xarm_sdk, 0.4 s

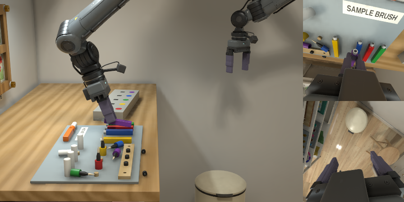R 80 -249 139, 0 0 -100, -17 -99 0, 94. L 133 450 69, -28 -22 -93, 63 -78 -1, 16. Base. Camera -761 1309 437, 63 -74 -25, -76 -65 0
right.set_servo_cartesian([79.9, -249.3, 139.3, -179.7, -0.1, -9.8])
right.set_gripper_position(850)
left.set_servo_cartesian([132.8, 449.7, 69.1, -179.6, 20.8, 39.2])
left.set_gripper_position(145)
base.move(0.0, 0.0, 0.0)

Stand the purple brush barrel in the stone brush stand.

right.set_servo_cartesian([80.3, -249.7, 139.5, -179.8, -0.1, -9.8])
left.set_servo_cartesian([190.7, 376.7, 96.3, -180.0, 5.1, 37.8])
left.set_gripper_position(95)
